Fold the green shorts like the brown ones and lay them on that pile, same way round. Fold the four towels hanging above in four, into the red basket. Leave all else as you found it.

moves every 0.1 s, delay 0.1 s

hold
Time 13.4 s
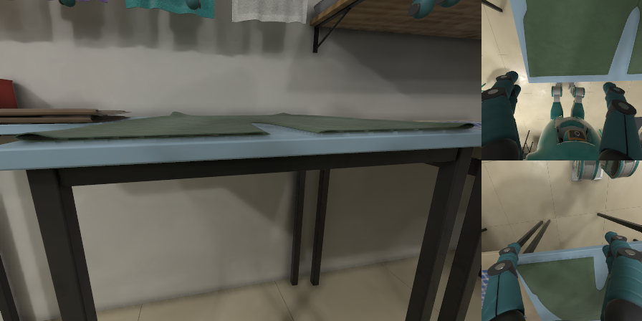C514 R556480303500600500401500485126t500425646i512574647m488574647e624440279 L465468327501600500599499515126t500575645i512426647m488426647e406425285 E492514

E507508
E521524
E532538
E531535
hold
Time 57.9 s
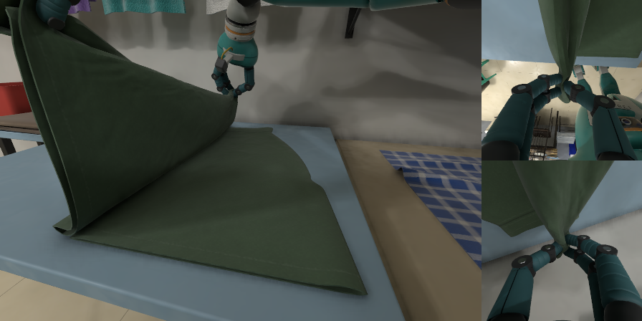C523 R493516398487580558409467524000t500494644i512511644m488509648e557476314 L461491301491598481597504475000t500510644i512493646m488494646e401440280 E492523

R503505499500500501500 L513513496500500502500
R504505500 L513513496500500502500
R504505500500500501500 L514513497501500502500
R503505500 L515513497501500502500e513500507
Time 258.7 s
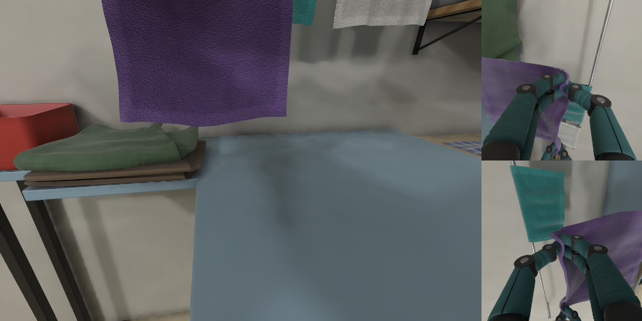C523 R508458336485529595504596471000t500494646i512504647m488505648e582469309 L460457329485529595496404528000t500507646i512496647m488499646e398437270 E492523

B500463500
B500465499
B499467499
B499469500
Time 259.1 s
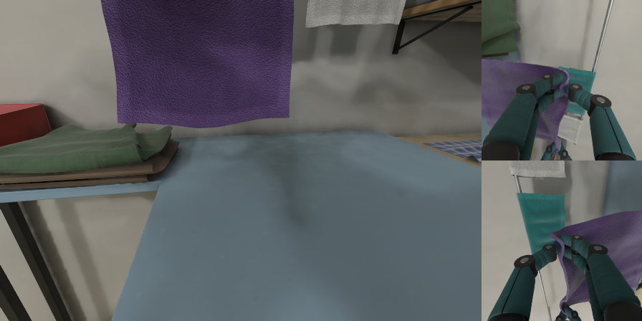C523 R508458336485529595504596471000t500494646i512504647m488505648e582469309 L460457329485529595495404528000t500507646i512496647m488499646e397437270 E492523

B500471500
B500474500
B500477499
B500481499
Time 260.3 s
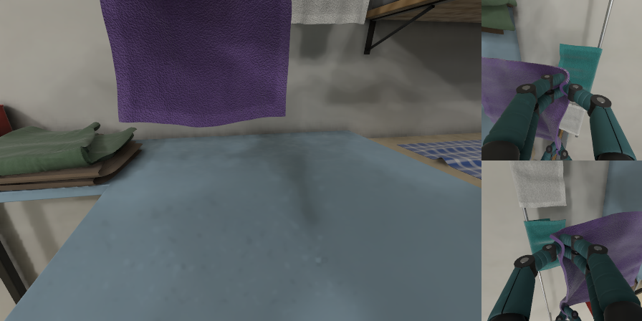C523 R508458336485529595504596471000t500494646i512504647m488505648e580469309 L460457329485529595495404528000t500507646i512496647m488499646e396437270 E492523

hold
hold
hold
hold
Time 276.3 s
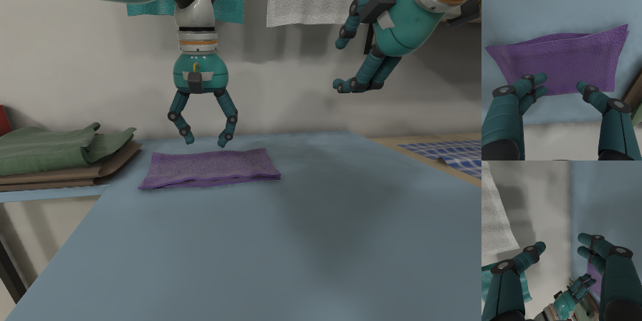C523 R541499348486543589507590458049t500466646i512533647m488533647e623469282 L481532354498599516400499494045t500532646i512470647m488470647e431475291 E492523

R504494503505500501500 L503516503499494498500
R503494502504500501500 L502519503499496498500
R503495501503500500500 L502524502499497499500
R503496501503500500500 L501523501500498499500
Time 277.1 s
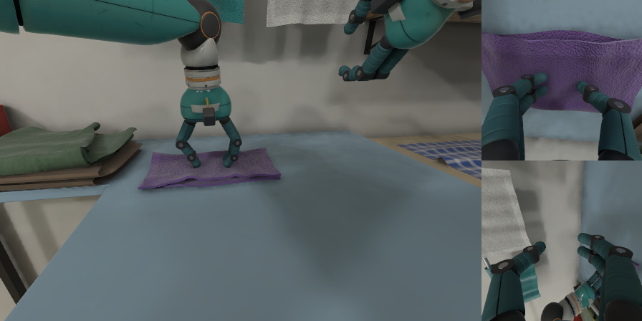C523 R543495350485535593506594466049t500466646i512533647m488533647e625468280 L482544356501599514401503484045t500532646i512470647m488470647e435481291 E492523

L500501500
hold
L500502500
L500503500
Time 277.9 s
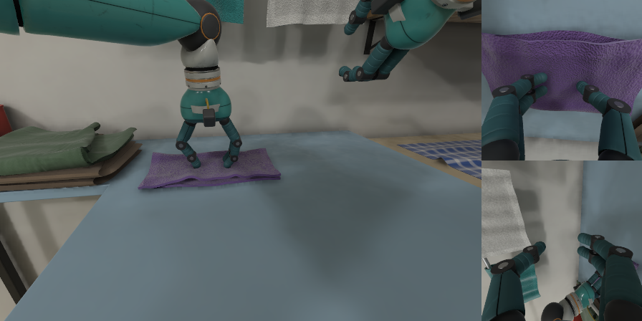C523 R543495350485535593506594466049t500466646i512533647m488533647e625468280 L482544356501599515401503484045t500532646i512470647m488470647e435481291 E492523

L500503501
hold
hold
hold
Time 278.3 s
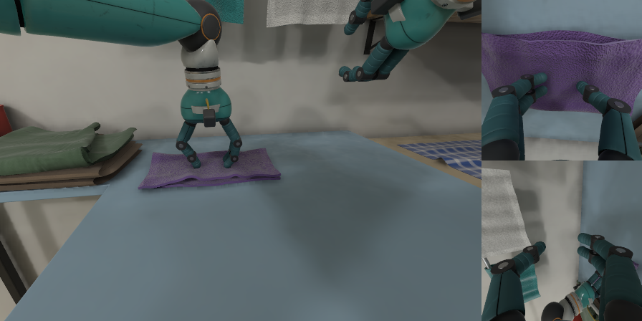C523 R543495350485535593506594466049t500466646i512533647m488533647e625468280 L482544356501599514401503484045t500532645i512470646m488470647e435481291 E492523

Lt500495500i500505500m500505500
L500503500
Lm500505500
Lt500495500i500505500m500505500
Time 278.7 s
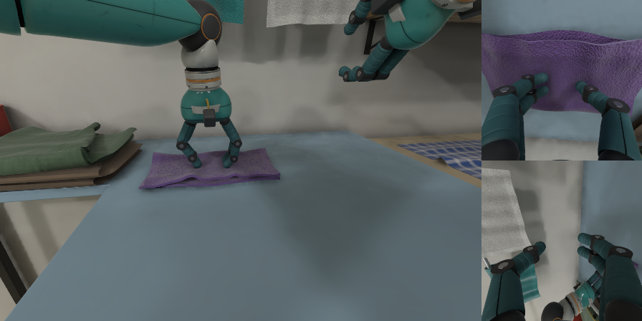C523 R543495350485535593506594466049t500466646i512533647m488533647e625468280 L482544356501599515401503484039t500529645i512472646m488473647e435481291 E492523

Lt500495500m500505500
Lt500495500i500505500m500506500
L500504500t500495500i500505500m500506500
Lt500495500m500506500
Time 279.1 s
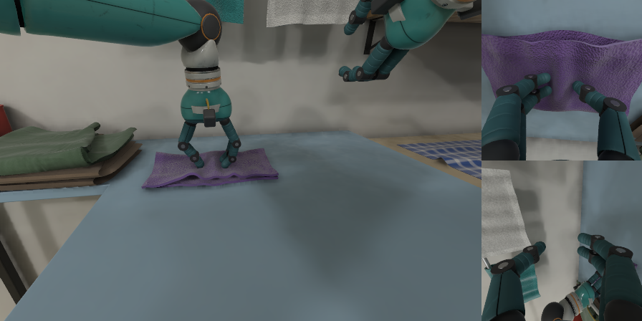C523 R543495350485535593506594466049t500466646i512533647m488533647e625468280 L482544356501599515401503484032t500525645i512475646m488477647e435481291 E492523

Lt500495500i500505500m500506500
L499503500t500495500m500506499
Lt500495500i500504500m500506499
Lt500495500i500504500m500506499
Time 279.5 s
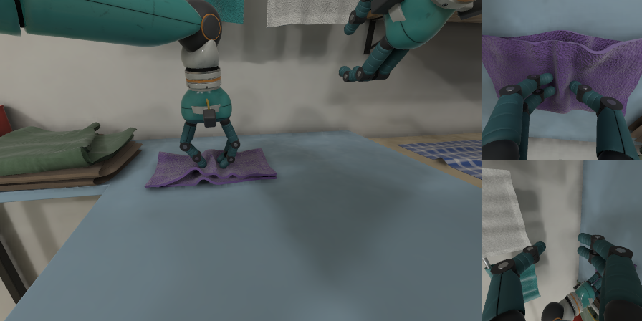C523 R543495350485535593506594466049t500466646i512533647m488533647e625468280 L482544357501599515401503484020t500519645i512480646m488484647e435481291 E492523

Lt500495500i500504500m500505500
L500504500t500495500i500505500m500505500
Lt500495500m500505500
Lt500494500i500505500m500506500
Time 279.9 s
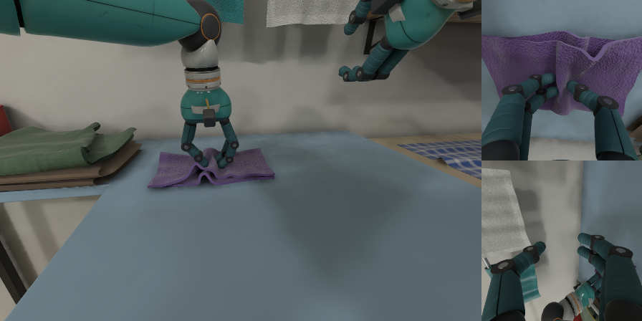C523 R543495350485535593506594466049t500466646i512533647m488533647e625468280 L482544357501599515401503484014t500516646i512482646m488488647e435481291 E492523

L499503500t500499499i500505500m500506499
Li500505500m500507499
Lt500500499i500505500m500508499
L499504500i500506500
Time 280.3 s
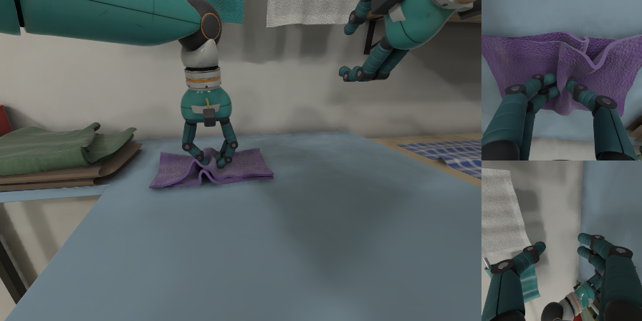C523 R543495350485535593506594466049t500466646i512533647m488533647e625468280 L482544357501599515401503484011t500515646i512485647m488491648e435481291 E492523

Li500506500m500508499
Li500503499m500503498
Lt500487495i500509496m500512494
L498504500t500476489i500517492m500520490
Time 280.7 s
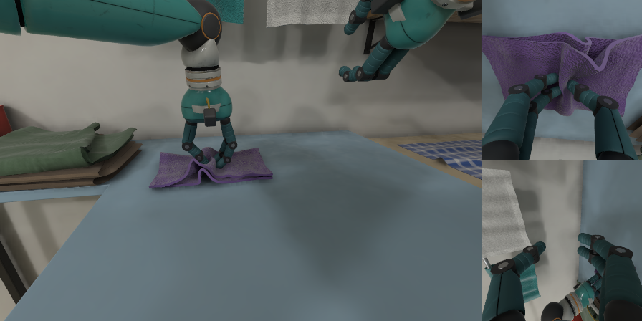C523 R543495350485535593506594466049t500466646i512533647m488533647e625468280 L483544357501599515401504484009t500517646i512488647m488494648e435481291 E492523

Lt500469483i500522489m500526486
Lm500525486
hold
hold
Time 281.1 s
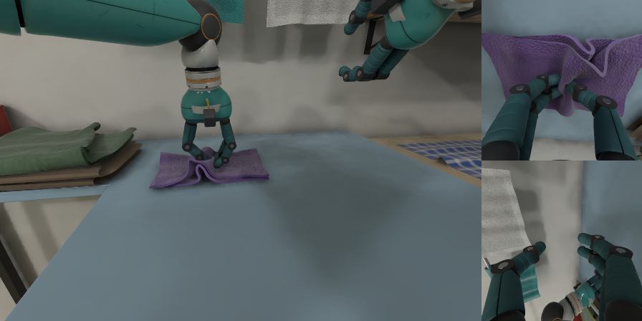C523 R543495350485535593506594466049t500466646i512533647m488533647e625468280 L482544357501599515401503484003t500514645i512492645m488495647e435481291 E492523

hold
L499504500
hold
hold
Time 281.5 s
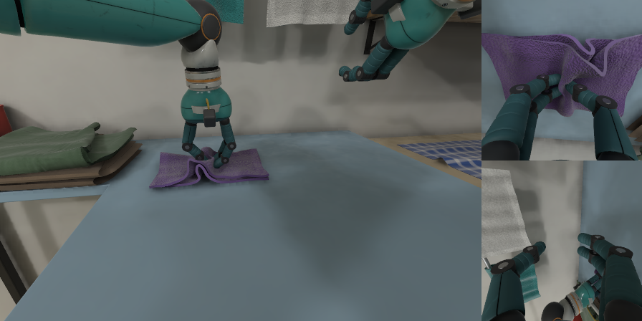C523 R543495350485535593506594466049t500466646i512533647m488533647e625468280 L482544357501599515401503484003t500514645i512492645m488495647e435482291 E492523

hold
hold
hold
hold
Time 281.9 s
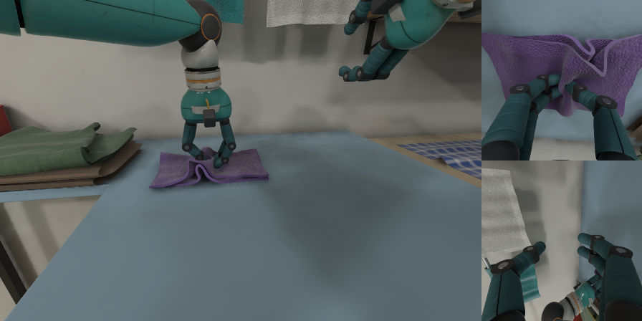C523 R543495350485535593506594466049t500466646i512533647m488533647e625468280 L482544357501599515401503484003t500514645i512492645m488495647e435481291 E492523

L499503500
hold
hold
L500504500
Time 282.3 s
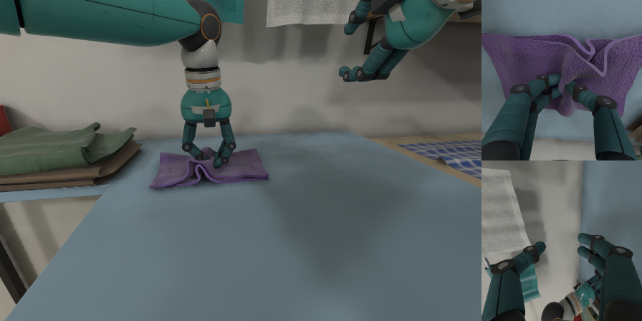C523 R543495350485535593506594466049t500466646i512533647m488533647e625468280 L482544357501599515401503484003t500514645i512492645m488495647e435481291 E492523

hold
hold
Li500518491
L499503500
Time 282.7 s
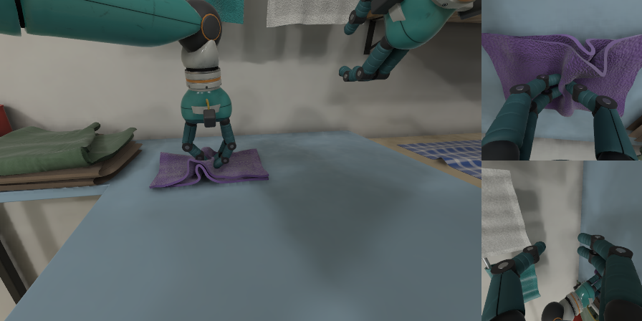C523 R543495350485535593506594466049t500466646i512533647m488533647e625468280 L482544357501599515401503484003t500514645i512492645m488495647e435482291 E492523

hold
hold
L500498500
L499496500
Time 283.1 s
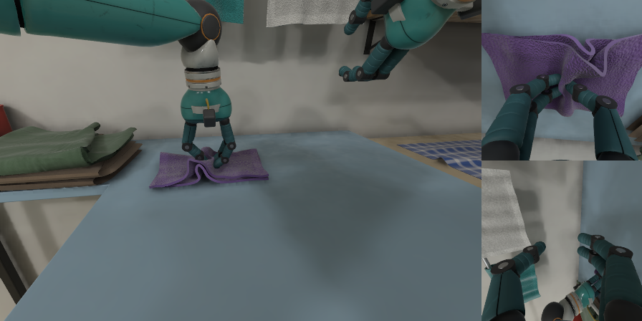C523 R543495350485535593506594466049t500466646i512533647m488533647e625468280 L482544357501599515401503484003t500514645i512492645m488495647e435481291 E492523

L499493500500499500500
L500490500
L501487500
L500486500499500501500
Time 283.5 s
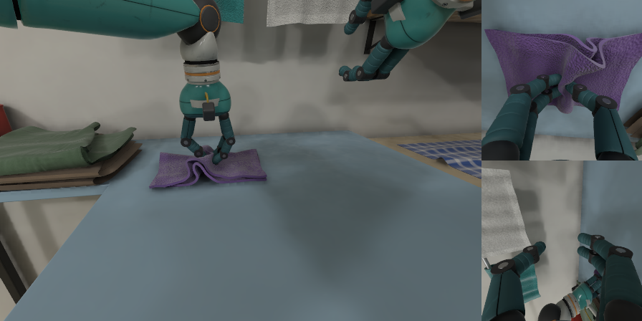C523 R543495350485535593506594466049t500466646i512533647m488533647e625468280 L482540356501599515401503483003t500514645i512493645m488495647e434479291 E492523

L500485500
L500485500
L500486500
L500486500
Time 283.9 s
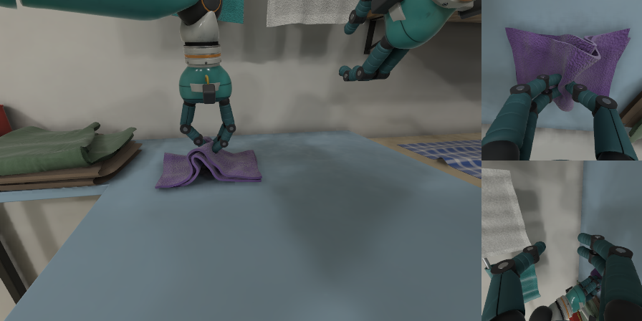C523 R543495350485535593506594466049t500466646i512533647m488533647e625468280 L482534356500599514401502483003t500514645i512493645m488495647e434476292 E492523

L500487500
L500489500
L500490500
L500492500
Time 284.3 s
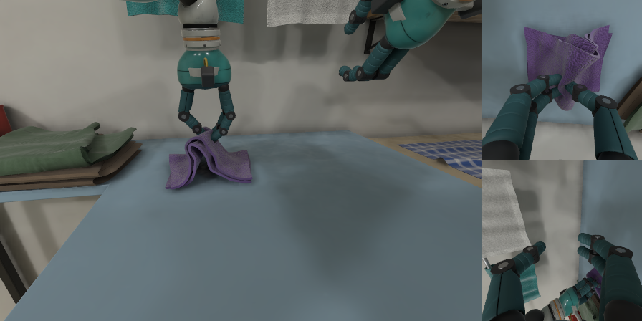C523 R543495350485535593506594466049t500466646i512533647m488533647e625468280 L482529356500599514401502483003t500514645i512493645m488495647e434473292 E492523

hold
L500499500
hold
hold
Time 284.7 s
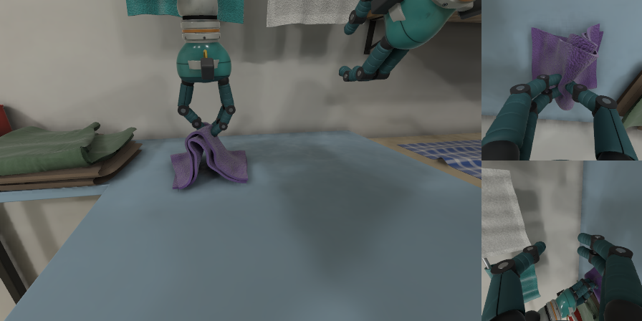C523 R543495350485535593506594466049t500466646i512533647m488533647e625468280 L482527356500599514401502483003t500514645i512493645m488495647e434473292 E492523

L500495500500500501500
L500489500501500501500
L501485500
L501483500501500501500
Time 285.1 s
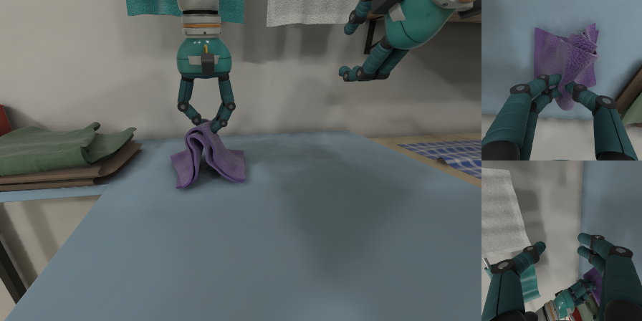C523 R543495350485535593506594466049t500466646i512533647m488533647e625468280 L482524356499599515401501483003t500514645i512493645m488495647e434471292 E492523

L502481499502500501500
L502480499502500501500
L503479499502500501500
L504478499503500502500e501484500
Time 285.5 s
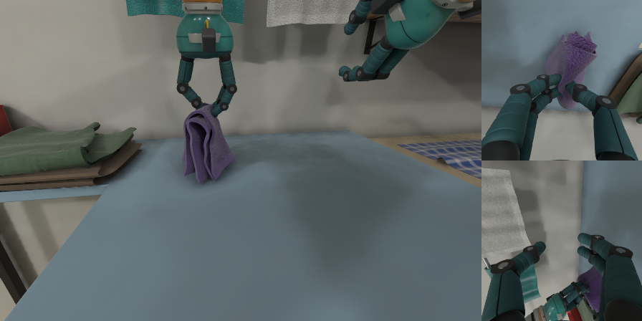C523 R543495350485535593506594466049t500466646i512533647m488533647e625468280 L483516356498598517401500483003t500514645i512493645m488495647e434466292 E492523

L505477499505500502500
L506477498506500501500
L508478497507500501500
L510479498508500501500
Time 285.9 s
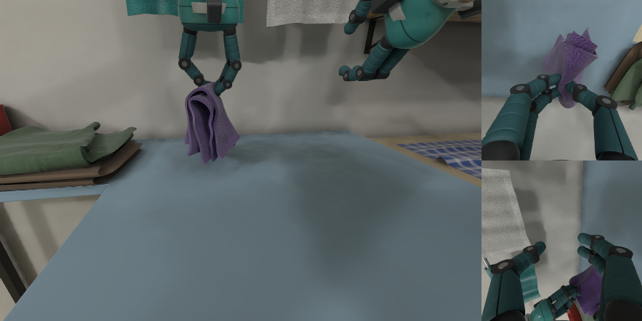C523 R543495350485535593506594466049t500466646i512533647m488533647e625468280 L485505355495597525401499483003t500514645i512493645m488495647e434460292 E492523

L511480498507500501500
L511481498506500501500
L511483497506500501500
L511486497506500501500
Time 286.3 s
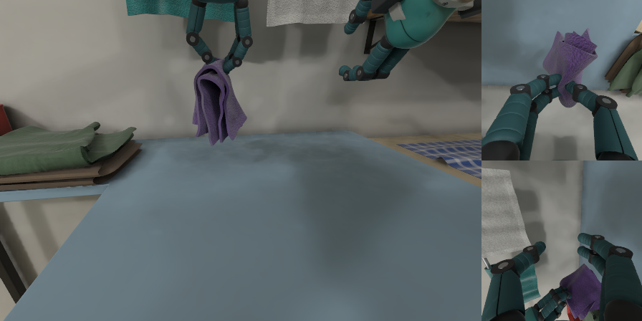C523 R543495350485535593506594466049t500466646i512533647m488533647e625468280 L489498355494594534401499483003t500514645i512493645m488495647e435457292 E492523

L510488498505500501500
L508491499504500501500
L504495499
hold
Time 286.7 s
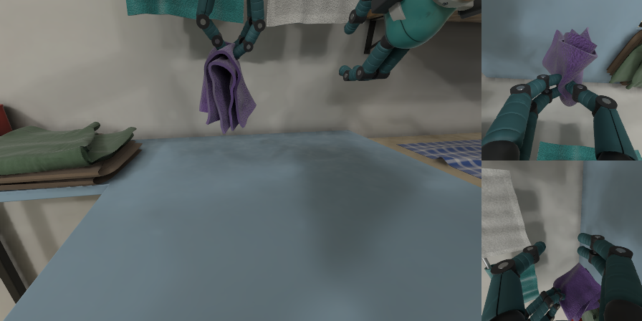C523 R543495350485535593506594466049t500466646i512533647m488533647e625468280 L494492354492591541401499483003t500514645i512493645m488495647e437454292 E492523

L500499500
hold
hold
hold
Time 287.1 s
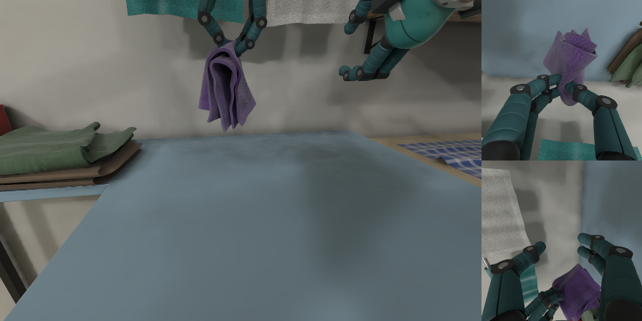C523 R543495350485535593506594466049t500466646i512533647m488533647e625468280 L494492354492591541401499483003t500514645i512493645m488495647e437454292 E492523

hold
hold
hold
hold
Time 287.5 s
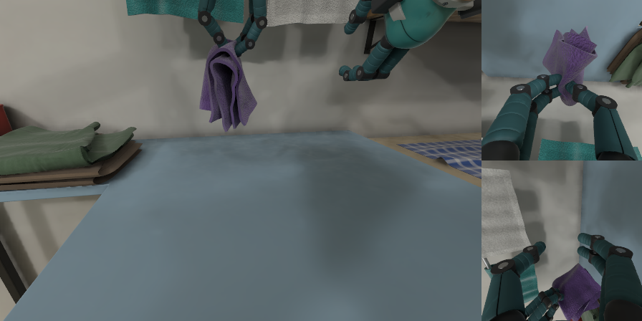C523 R543495350485535593506594466049t500466646i512533647m488533647e625468280 L494492354492591541401499483003t500514645i512493645m488495647e437454292 E492523

hold
hold
hold
hold
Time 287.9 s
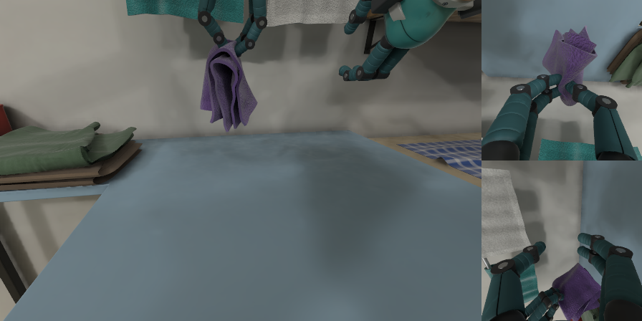C523 R543495350485535593506594466049t500466646i512533647m488533647e625468280 L494492354492591541401499483003t500514645i512493645m488495647e437454292 E492523

hold
hold
hold
hold
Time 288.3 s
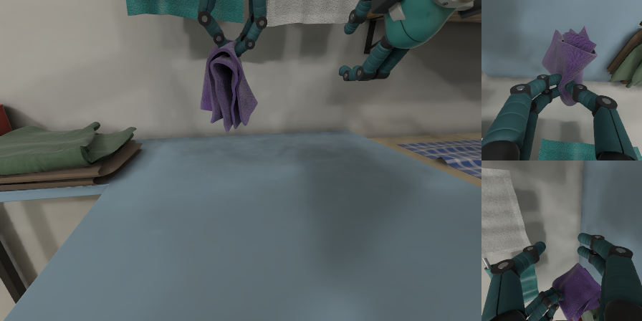C523 R543495350485535593506594466049t500466646i512533647m488533647e625468280 L494492354492591541401499483003t500514645i512493645m488495647e437454292 E492523

hold
hold
B500501500
B500504500
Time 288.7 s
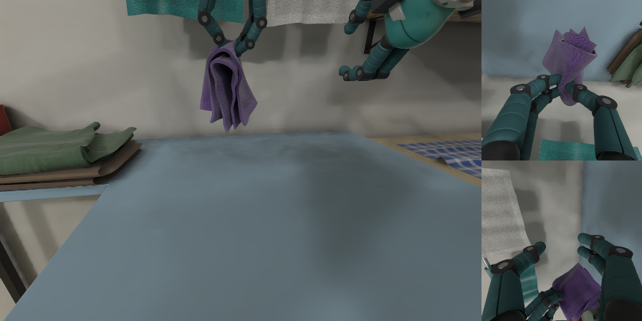C523 R543495350485535593506594466049t500466646i512533647m488533647e625468280 L494492354492591541401499483003t500514645i512493645m488495647e437454292 E492523

B500509500
B500513500
B500517500
B500521500
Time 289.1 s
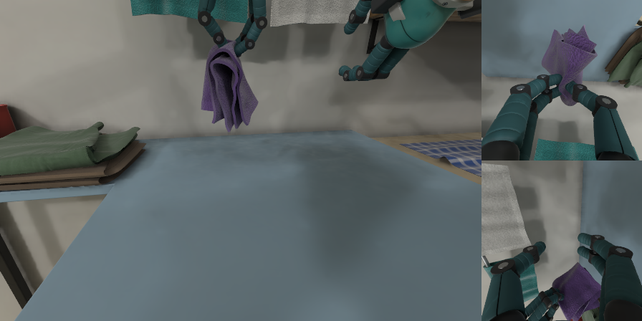C523 R543495350485535593506594466049t500466646i512533647m488533647e624468279 L494492354492591541401499483003t500514645i512493645m488495647e436454292 E492523

L500500500 B501524500
B501527500
B501530500
B500532499
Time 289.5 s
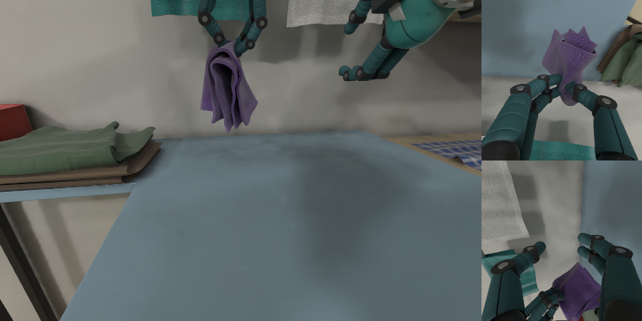C523 R543495350485535593506594466049t500466646i512533647m488533647e623468279 L494492354492591541401499483003t500514645i512493645m488495647e435454292 E492523

B500534499
B500536500
B501537500
B501538500
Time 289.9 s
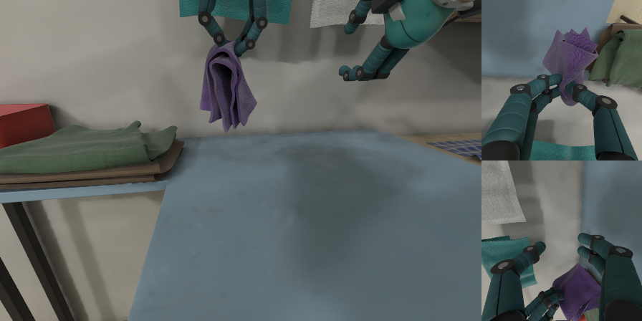C523 R543495350485535593506594466049t500466646i512533647m488533647e625468280 L494492354492591541401499483003t500514645i512493645m488495647e437454292 E492523

B501538500
B500538500
B500537500
B500536500
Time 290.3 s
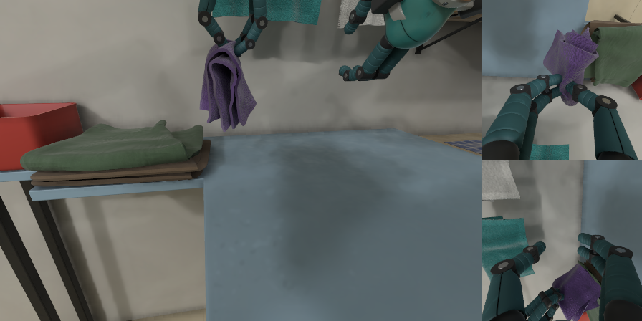C523 R543495350485535593506594466049t500466646i512533647m488533647e623468279 L494492354492591541401499483003t500514645i512493645m488495647e435454292 E492523

B501534500
B501533499
B501530499
B500528500
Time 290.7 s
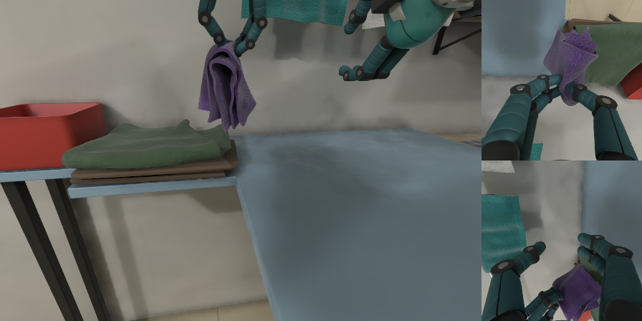C523 R543495350485535593506594466049t500466646i512533647m488533647e623468279 L494492354492591541401499483003t500514645i512493645m488495647e436454292 E492523

B500525500
B500521500
B500517500
B500513500
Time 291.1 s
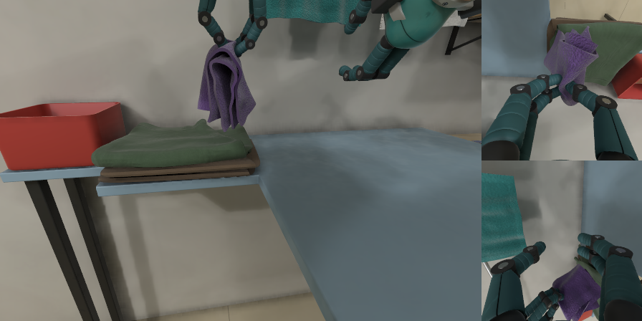C523 R543495350485535593506594466049t500466646i512533647m488533647e625468280 L494492354492591541401499483003t500514645i512493645m488495647e437454292 E492523

B500509500
B500505500
B501503500
B504505500
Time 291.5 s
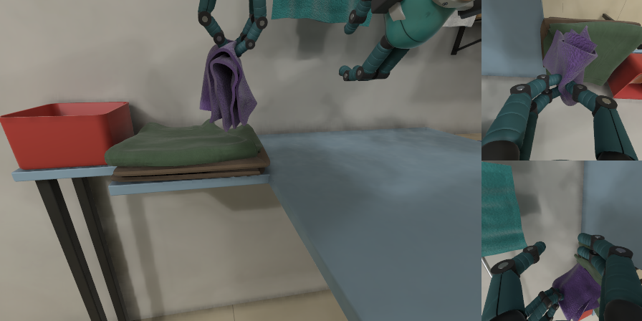C523 R543495350485535593506594466049t500466646i512533647m488533647e625468280 L494492354492591541401499483003t500514645i512493645m488495647e437454292 E492523

B508510500
B513516500
B517522500
B521526500
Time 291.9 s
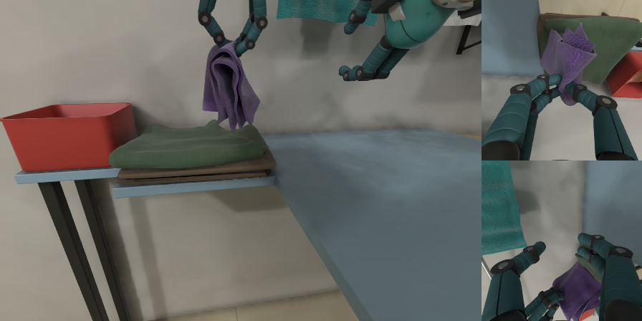C523 R543495350485535593506594466049t500466646i512533647m488533647e623468281 L494492354492591541401499483003t500514645i512493645m488495647e435454293 E491523

B523530500
B525533500
B527535501
B528535501
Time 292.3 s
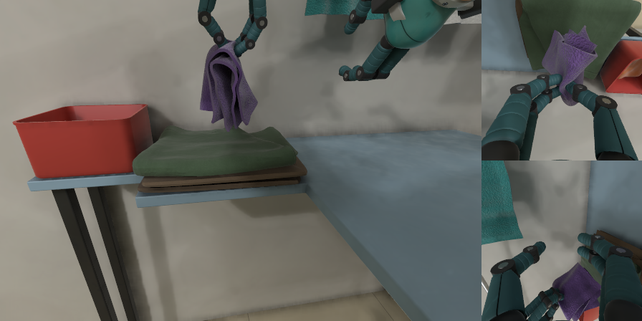C523 R543495350485535593506594466049t500466646i512533647m488533647e622468281 L494492354492591541401499483003t500514645i512493645m488495647e435454293 E492523

B528535500
B527534500
B525532500
B522528500
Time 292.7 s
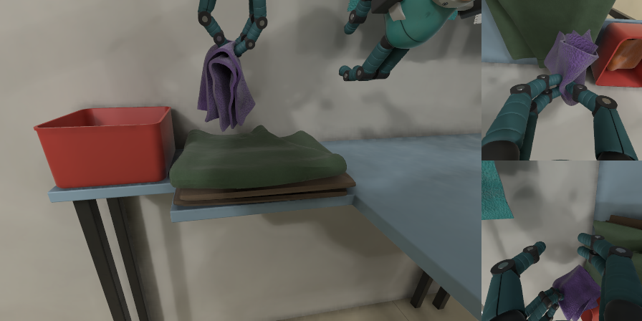C523 R543495350485535593506594466049t500466646i512533647m488533647e623468281 L494492354492591541401499483003t500514645i512493645m488495647e435454293 E492523

B519524500
B515519500
B511514500
B506508500
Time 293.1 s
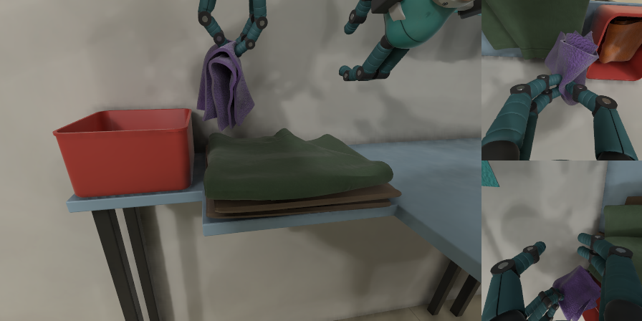C523 R543495350485535592506594466049t500466646i512533647m488533647e624468280 L494492354492591541401499483003t500514645i512493645m488495647e437454292 E492523

hold
hold
hold
hold
